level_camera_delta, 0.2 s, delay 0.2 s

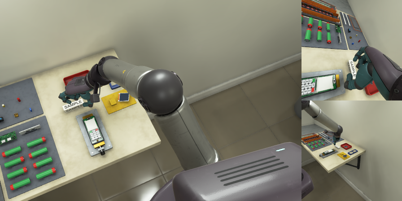R -234 1011 557, -9 99 -14, -99 -8 13, 26, tips 17 19 106, 16 75 108, 7 44 74, -10 40 66, -22 39 59. Base. Camera 1089, 3 87 50, 100 -3 0

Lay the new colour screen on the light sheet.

R523502544497580504501t500500500i501501500m500500500r500500499l500500499 B500500500
